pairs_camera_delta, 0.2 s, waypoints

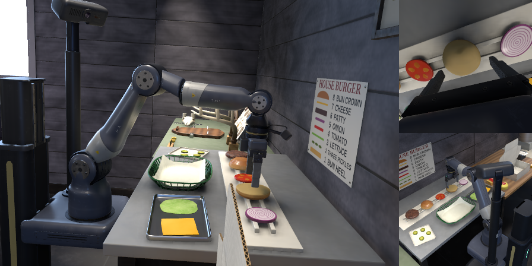R 158 129 989, -7 98 19, -2 18 -98, 110. Base. Camera 391, 6 -98 -19

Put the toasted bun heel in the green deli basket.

position x=+5 y=+6 z=+4 rotation rx=+0.1 ry=+0.1 rz=-0.3 | base forward=+0 left=+0 turn_left=+0.0
